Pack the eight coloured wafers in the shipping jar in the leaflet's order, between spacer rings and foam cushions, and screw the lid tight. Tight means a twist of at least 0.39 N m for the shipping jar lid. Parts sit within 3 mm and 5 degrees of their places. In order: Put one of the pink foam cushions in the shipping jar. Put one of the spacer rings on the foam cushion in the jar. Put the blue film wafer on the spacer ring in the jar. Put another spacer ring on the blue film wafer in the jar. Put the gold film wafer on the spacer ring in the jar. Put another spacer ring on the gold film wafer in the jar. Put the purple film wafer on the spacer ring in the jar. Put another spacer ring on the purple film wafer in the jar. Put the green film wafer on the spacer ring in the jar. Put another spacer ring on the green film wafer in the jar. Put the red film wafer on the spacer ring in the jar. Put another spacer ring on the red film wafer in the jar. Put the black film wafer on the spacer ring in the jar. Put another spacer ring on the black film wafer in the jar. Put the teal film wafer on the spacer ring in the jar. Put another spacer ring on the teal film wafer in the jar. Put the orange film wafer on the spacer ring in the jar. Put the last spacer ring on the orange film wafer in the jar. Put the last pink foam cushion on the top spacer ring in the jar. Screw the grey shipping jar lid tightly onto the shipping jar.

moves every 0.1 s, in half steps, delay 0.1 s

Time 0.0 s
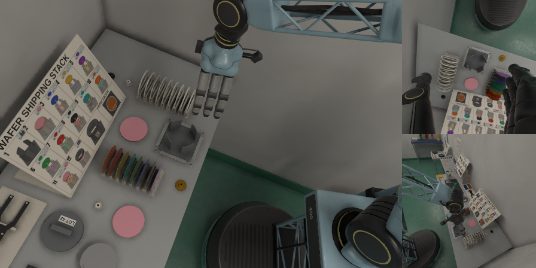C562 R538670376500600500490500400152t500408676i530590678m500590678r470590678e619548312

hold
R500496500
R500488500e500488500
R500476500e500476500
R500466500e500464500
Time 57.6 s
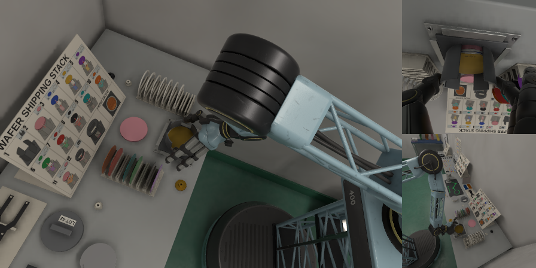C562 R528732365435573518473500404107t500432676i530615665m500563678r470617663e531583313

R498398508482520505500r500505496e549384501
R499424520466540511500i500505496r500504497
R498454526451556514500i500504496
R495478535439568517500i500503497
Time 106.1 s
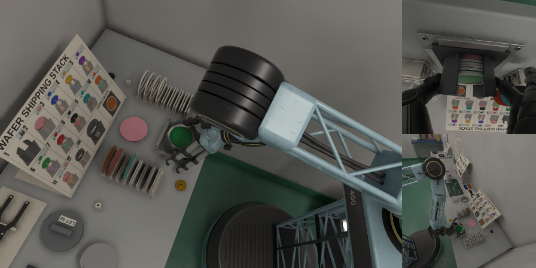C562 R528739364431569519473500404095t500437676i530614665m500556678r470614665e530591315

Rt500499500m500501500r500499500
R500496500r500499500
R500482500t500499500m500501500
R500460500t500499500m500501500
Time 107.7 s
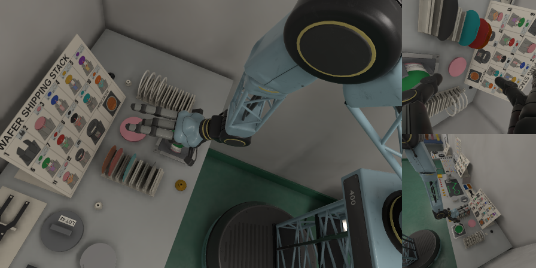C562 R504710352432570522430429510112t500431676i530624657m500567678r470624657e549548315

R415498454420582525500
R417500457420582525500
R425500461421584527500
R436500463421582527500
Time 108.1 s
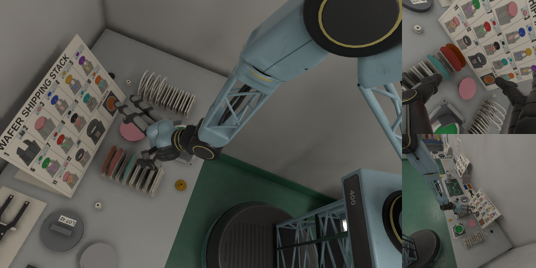C562 R486709343434571524472447580112t500431676i530624657m500567678r470624657e554546324

R448510470429576524500
R461524478440566522500
R473550485458546516500
R484574491475526510500
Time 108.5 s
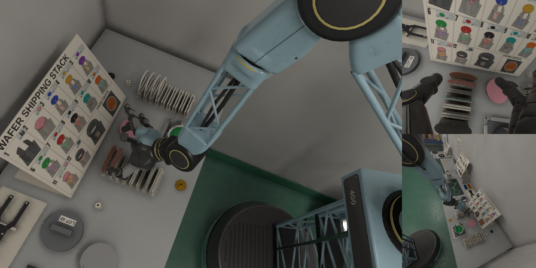C562 R476713337435571525527491596112t500431676i530624657m500567678r470624657e556552335

R493590497489510505500
R500594500
R502576499
R502550499
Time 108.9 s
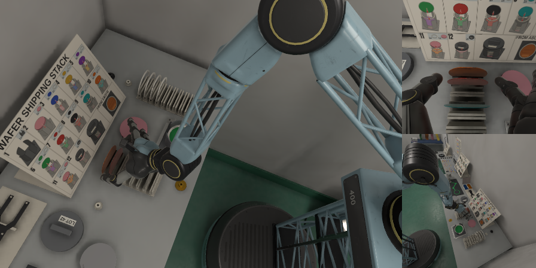C562 R475731336435572525535500594112t500431676i530624657m500567678r470624657e551570343

R500522500
R503508501
hold
hold
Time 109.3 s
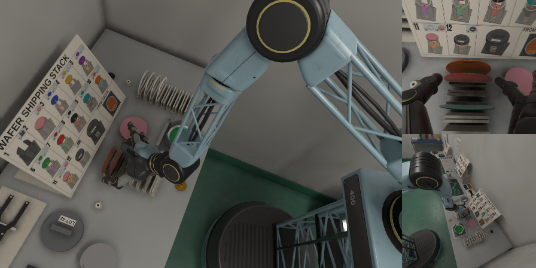C562 R475736336434571524534500594112t500431676i530624657m500567678r470624657e549577345

R502504499t500501500m500498500
R502506499t500505500m500494500
Rt500508500
Rt500510500m500494500
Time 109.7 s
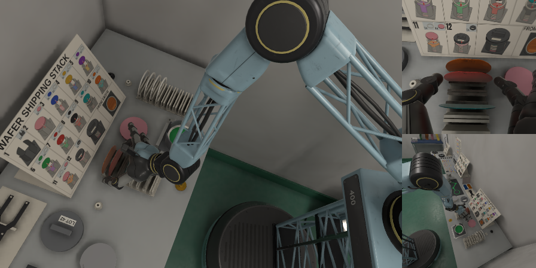C562 R475736336434571524534499594106t500433676i530624657m500563678r470624657e549577345

Rt500502500m500494500
Rt500500499
Rt500497500i500498502r500498502
Ri500496504m500499500r500495504
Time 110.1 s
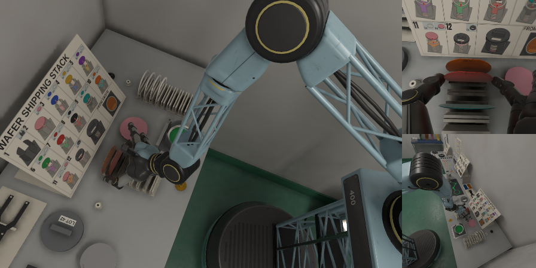C562 R475736336434571524534499594098t500437676i530624657m500558678r470624657e549577345

Rt500502500i500495504m500496500r500494505
Ri500494505m500495500r500495504
Ri500495504r500496503
Rt500503500
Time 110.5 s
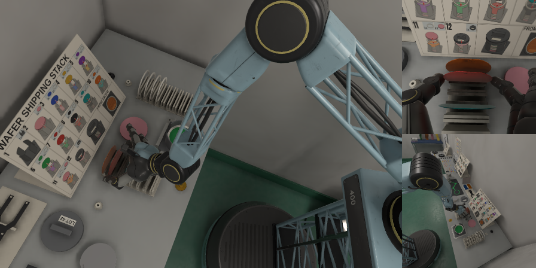C562 R475736336434571524534499594097t500436676i530618662m500557678r470619662e549577345

Rr500498502
Ri500499501
Rr500499501
hold
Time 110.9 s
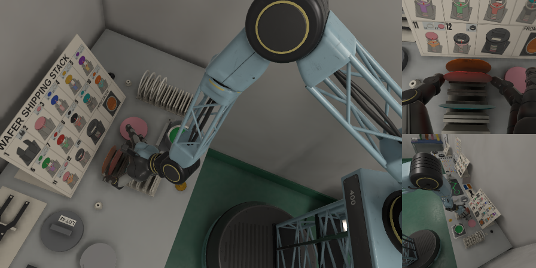C562 R475736336434571524534499594096t500437676i530616664m500557678r470616664e549577345

hold
R501492502
R500480500
R500462500
R500446500
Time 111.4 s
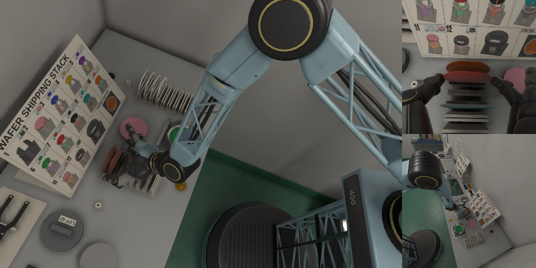C562 R475734336434571524534499594096t500437676i530616664m500557678r470616665e550576345

R502434499
R500428500502498499500
R507428503509488496500
R513432508522474490500
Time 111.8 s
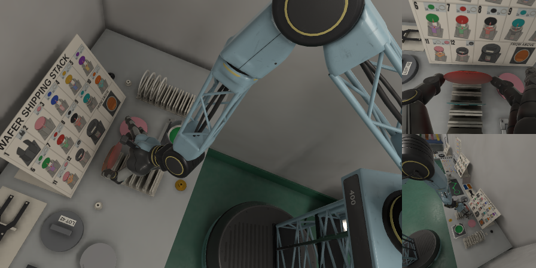C562 R475720337434571524533498594096t500437676i530616664m500557678r470616664e554564342

R525444515538454481500
R535460520554438476500
R548480528563426472500
R559492533568418468500
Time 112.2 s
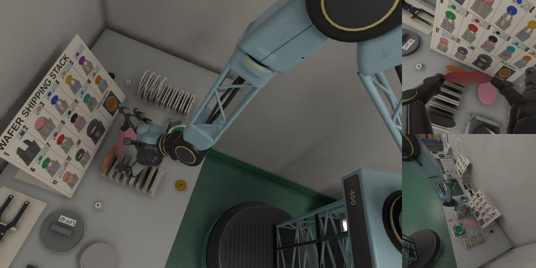C562 R481710340435573523495467594096t500437676i530616664m500557678r470616664e557549332

R569496540569414470500e492474442
R575498543569414470500e491480448
R581500544567414471500e490488456
R579500545567412471500e486492459
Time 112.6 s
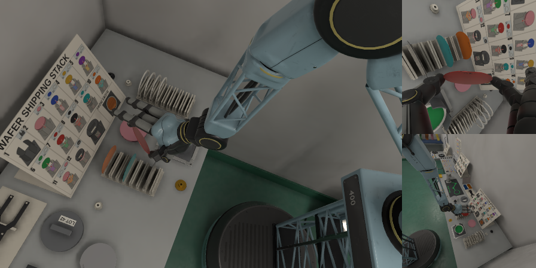C562 R496709348438576520437437546096t500437676i530616664m500557678r470616664e556543321

R581500544567412471500
R578500544566412472500
R576500540564410473500
R572504538562410474500
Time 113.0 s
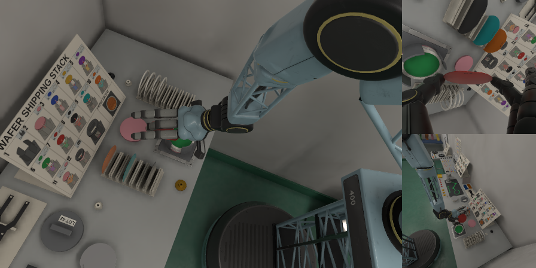C562 R513709357441579517421449467096t500437676i530616664m500557678r470616664e552542313

R561520533561412476500
R548536528557416478500
R535556520548430482500
R525566515534448486500
